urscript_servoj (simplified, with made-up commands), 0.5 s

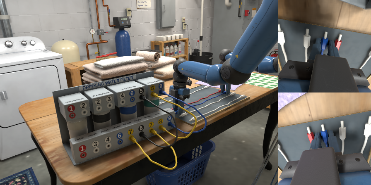R joints 16 8 87 -6 -95 84, 469 -353 22, -2 -10 -100, -98 18 0, 22. L joints -22 24 65 -5 -90 101, 546 48 22, 2 10 -100, 98 -20 0, 22. Torso joints 698. Base. Camera -11 909 485, 65 -68 -33, -74 -67 -5
right: servoj([0.2866, 0.1473, 1.5249, -0.0981, -1.6602, 1.4576])
right: rq_move(194)
left: servoj([-0.3885, 0.4241, 1.1290, -0.0959, -1.5711, 1.7579])
left: rq_move(194)
set_torso([0.698])
set_base([0.000, 0.000, 0.0000])

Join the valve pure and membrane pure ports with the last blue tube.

right: servoj([0.2864, 0.1491, 1.5159, -0.0985, -1.6538, 1.4584])
right: rq_move(254)
left: servoj([-0.3888, 0.4275, 1.1169, -0.0966, -1.5632, 1.7589])
left: rq_move(254)
set_base([0.000, 0.000, -0.0003])
